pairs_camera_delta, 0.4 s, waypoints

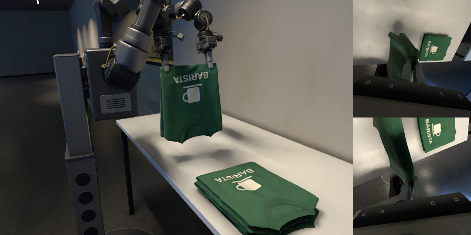R -45 -206 1148, 13 99 -2, 31 -6 -95, 9. L 149 -232 1211, 14 99 -2, 31 -6 -95, 8. Base. Camera 555, -4 -96 -28

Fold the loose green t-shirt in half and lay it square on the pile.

R: position x=+0 y=+1 z=-2 rotation rx=-0.1 ry=+0.6 rz=-0.3 grip=-5 | L: position x=+0 y=+0 z=-2 grip=-4 | base forward=+23 left=-2 turn_left=-11.0
